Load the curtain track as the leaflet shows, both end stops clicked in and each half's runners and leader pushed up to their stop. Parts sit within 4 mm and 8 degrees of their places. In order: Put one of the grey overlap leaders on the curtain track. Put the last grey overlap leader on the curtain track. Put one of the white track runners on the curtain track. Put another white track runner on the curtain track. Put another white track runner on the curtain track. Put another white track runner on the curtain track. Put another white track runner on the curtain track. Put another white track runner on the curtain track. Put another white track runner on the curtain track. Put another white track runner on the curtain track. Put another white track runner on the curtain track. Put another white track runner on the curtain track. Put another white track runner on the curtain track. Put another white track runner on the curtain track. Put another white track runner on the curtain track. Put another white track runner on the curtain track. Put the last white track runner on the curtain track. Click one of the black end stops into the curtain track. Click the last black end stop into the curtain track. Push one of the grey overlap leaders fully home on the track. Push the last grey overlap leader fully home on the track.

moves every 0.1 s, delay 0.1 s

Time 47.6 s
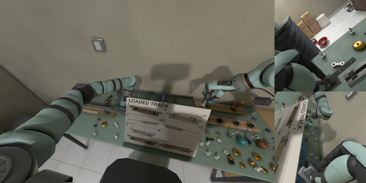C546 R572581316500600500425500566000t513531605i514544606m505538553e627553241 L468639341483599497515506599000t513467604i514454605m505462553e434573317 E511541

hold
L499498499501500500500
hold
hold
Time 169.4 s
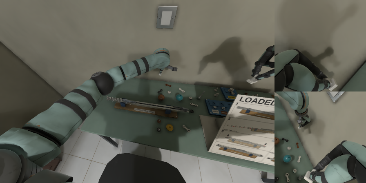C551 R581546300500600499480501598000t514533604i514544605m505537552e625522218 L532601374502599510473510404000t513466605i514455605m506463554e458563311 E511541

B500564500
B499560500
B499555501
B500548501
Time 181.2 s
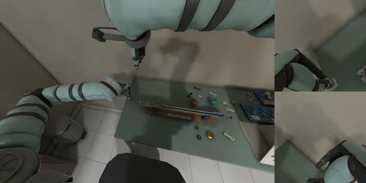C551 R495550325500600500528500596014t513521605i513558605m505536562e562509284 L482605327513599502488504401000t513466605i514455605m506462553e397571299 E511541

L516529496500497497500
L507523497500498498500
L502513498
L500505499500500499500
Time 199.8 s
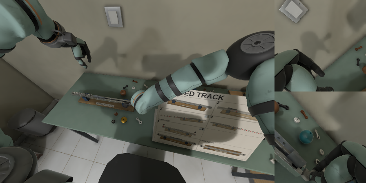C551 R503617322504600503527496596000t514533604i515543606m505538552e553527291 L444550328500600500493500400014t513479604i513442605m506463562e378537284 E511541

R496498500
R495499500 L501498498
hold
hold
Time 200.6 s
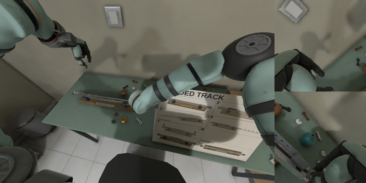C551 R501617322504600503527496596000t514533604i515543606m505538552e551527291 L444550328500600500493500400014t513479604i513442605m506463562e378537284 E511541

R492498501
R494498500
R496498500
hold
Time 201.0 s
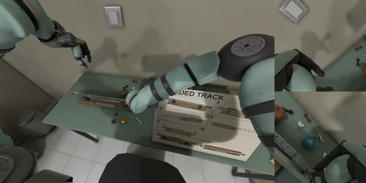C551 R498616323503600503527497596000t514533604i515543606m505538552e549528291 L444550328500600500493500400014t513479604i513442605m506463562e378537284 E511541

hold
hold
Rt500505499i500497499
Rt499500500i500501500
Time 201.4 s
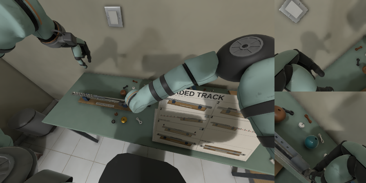C551 R498616323503600503527496596000t514532604i515543606m505538552e549528291 L444550328500600500493500400014t513479604i513442605m506463562e378537284 E511541

Rt500499500
Rt501499500i500502501
R501498498t501499500i500503501
Rt501498499i500504500
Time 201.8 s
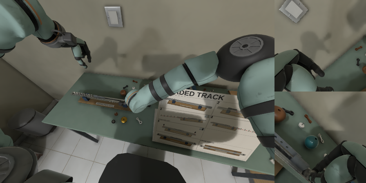C551 R498616323503600503527496596000t514530605i515543606m505538552e549528291 L444550328500600500493500400014t513479604i513442605m506463562e378537284 E511541

Rt500492500i499511500m500499504
Rt499490500i498513499m500500505
Rt499493500m500500505
Rt499497500i499506499m500500502
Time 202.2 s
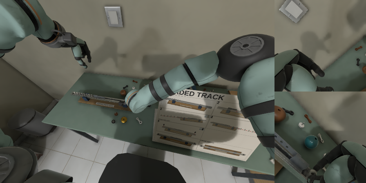C551 R498616323503600503527496596011t514522605i514554606m505537556e549528291 L444550328500600500493500400014t513479604i513442605m506463562e378537284 E511541

Rm500500502
Rm500500502
R501495499
R501490499m500500502
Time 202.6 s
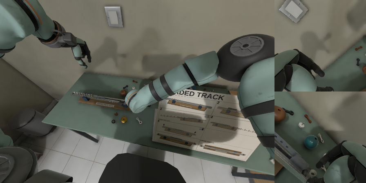C551 R498616323503600503527496596014t513521605i513558605m505537559e549528291 L444550328500600500493500400014t513479604i513442605m506463562e378537284 E511541

R500480499500498500500
R500467499500497500500m500500502
R504455500500494500500
R510448501499490500500
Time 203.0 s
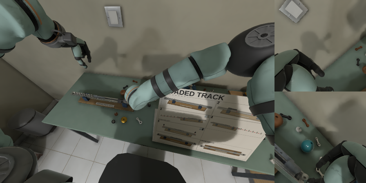C551 R498608323503600503525496597014t513521605i513558605m505537561e551522290 L444550328500600500493500400014t513479604i513442605m506463562e378536284 E511541

R521447503499487500500m500500501
R534452506499485501500
R545461510499483501500
R554473512499483500500
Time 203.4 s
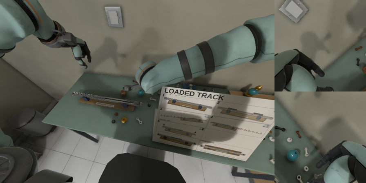C551 R507586325502600502506497600014t513521605i513558605m506537562e570510283 L444550328500600500493500400014t513479604i513442605m506463562e378537284 E511541

R557484512499483500500
R557491512499483500500
R557494512499483500500
R558495512499483500500
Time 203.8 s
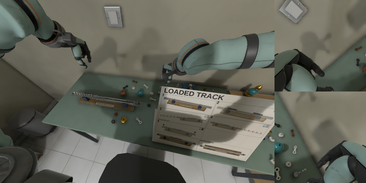C551 R530578331501600501480499598014t513521605i513558605m506537562e597515271 L444550328500600500493500400014t513479604i513442605m506463562e377537284 E511541

R555496512499484500500
R549496511500485500500e521512480
R537497508500488500500
R524498505500492499500
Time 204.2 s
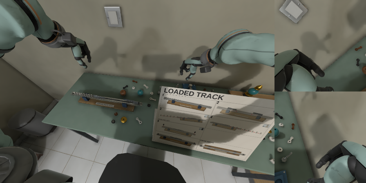C551 R556576337499600500456499590014t513521605i513558605m506537562e612522258 L444550328500600500493500400014t513479604i513442605m506463562e377537284 E511541

R513498502500496499500
hold
hold
hold
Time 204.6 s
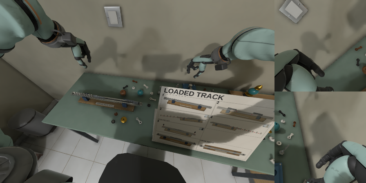C551 R561576338500600500451500587014t513521605i513558605m506537562e614523257 L444550328500600500493500400014t513479604i513442605m506463562e377537284 E511541

hold
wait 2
R499499499
hold
hold
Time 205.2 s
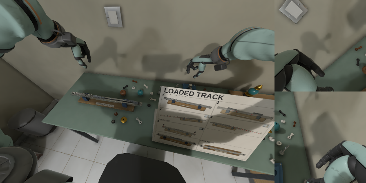C551 R560576338500600500451500587014t513521605i513558605m506537562e613523257 L444550328500600500493500400014t513479604i513442605m506463562e377537284 E511541

hold
Re497494501
Re494485500
R500499498500499500500e491482502
Re490480501
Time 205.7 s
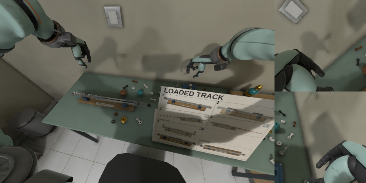C551 R560577338500600500451500587014t513521605i513558605m506537562e611518257 L444550328500600500493500400014t513479604i513442605m506463562e377536284 E511541

Re489480501
R500498499e489483502
Re492489502
hold
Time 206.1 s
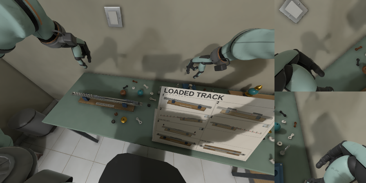C551 R560576338500600500450500587014t513521605i513558605m506537562e607510257 L444550328500600500493500400014t513479604i513442605m506463562e377537284 E511541

hold
R501501503501500499500
R502507509502500498500
R504518519502501496500
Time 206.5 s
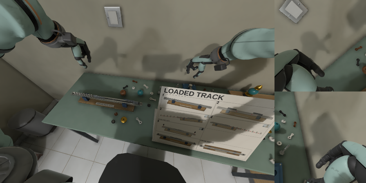C551 R560577339500600500450500587014t513521605i513558605m506537562e607510258 L444550328500600500493500400014t513479604i513442605m506463562e377537284 E511541

R506531529503501495500
R507548537505500494500
R507561540506500493500e476536540 Le500501502
R507563538506500493500e474541538
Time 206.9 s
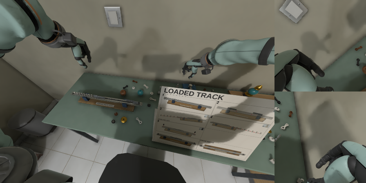C551 R563591351507600504451500587014t513521605i513558605m506537562e602518269 L444550328500600500493500400014t513479604i513442605m506463562e377537284 E511541

R507558532505501494500e476544531
R505542522504501495500
R503526513503500497500
R501511505
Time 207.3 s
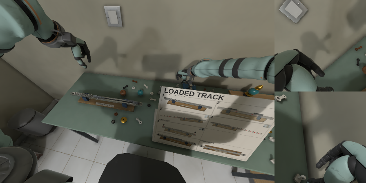C552 R566615365516598510451499587014t513521605i513558605m506537562e592534281 L444550328500600500493500400014t513479604i513442605m506463562e377536283 E511541

R501502500
R501499498501500499500
hold
hold
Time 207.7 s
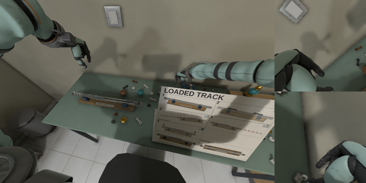C551 R566619367518598512451499587014t513521605i513558605m506537562e591537283 L444550328500600500493500400014t513479604i513442605m506463562e377536284 E511541

R501506500t500503500i500498500
R503513501500499500500t500505500i500496500
R504515501500498501500t500505500i500496500
R504514500t500505500i500495500
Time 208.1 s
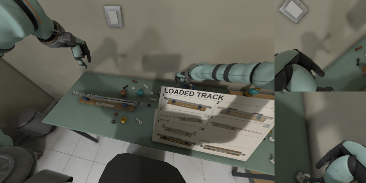C551 R567623368517598512450499587010t513524605i513556605m506537562e592543283 L444550328500600500493500400014t513479604i513442605m506463562e377536284 E511541

R502510499t500504500i500495500
R501506499t499504500i500495500
Rt500504500i501495500
Rt500505500i501495500
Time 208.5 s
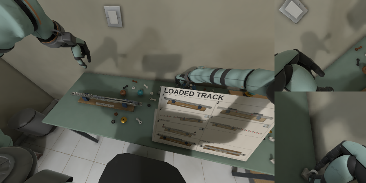C551 R568627368517598512449498586002t513529605i513550605m506537562e591547283 L444550328500600500493500400014t513479604i513442605m506463562e377536284 E511541

Rt500505500i501495500
Rt500505500i500495500
Rt500503500
Rt501504498i501495498m500500499
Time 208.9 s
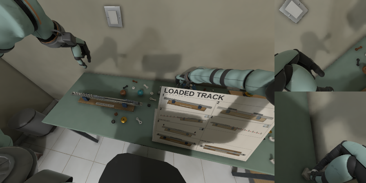C551 R568627368517598512449498586000t513533605i514546606m506537562e591547283 L444550328500600500493500400014t513479604i513442605m506463562e377536284 E511541

R500498498t501506497i501494497m500500497
R500493498t501509497i502492497
R500484498i501492498m500500497
R500470498m500500497
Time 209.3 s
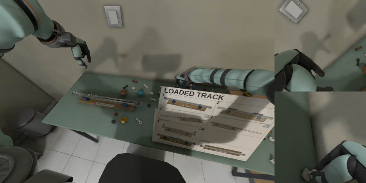C551 R568625368517598512449498586000t513534604i514545606m506537559e592544283 L444550328500600500493500400014t513479604i513442605m506463562e377536284 E511541

R500459498i501491497e504476496
R500454498m500500497e504475495
R499456499e503478494
R500467499
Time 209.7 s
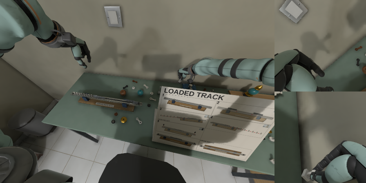C551 R568608368517598512449498586000t512533605i514544606m506537556e594533280 L444550328500600500493500400014t513479604i513442605m506463562e377536284 E511541

R500479498
R500489499
hold
hold
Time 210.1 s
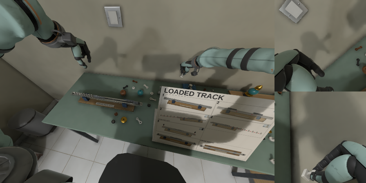C551 R568601368517598512449498586000t512533605i514544606m506537555e595530279 L444550328500600500493500400014t513479604i513442605m506463562e377536284 E511541

hold
hold
Re503510500
R500499498e507517499
Re508520498
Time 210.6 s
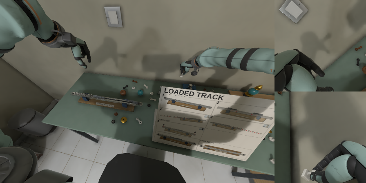C551 R568601368517598512449498586000t512533605i514544606m506537555e596532279 L444550328500600500493500400014t513479604i513442605m506463562e377537284 E511541

Re508521497
hold
Re501509500
hold
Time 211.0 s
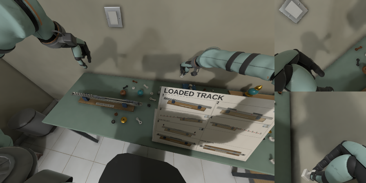C551 R568601368517598512449498586000t512533605i514544606m506537555e599538278 L444550328500600500493500400014t513479604i513442605m506463562e377537284 E511541

hold
hold
R495492495500501500500
R488483490500502501500
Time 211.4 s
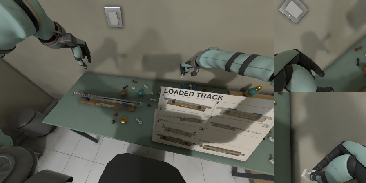C551 R568602368517598512449498586000t512533605i514544606m506537555e599540278 L444551328500600500493500400014t513479604i513442605m506463562e377537284 E511541

R478470482501505501500
R468459474501508502500t502510497m500500499
R459454468500509503500t502511497i501491497
R453455464500510503500m500501498
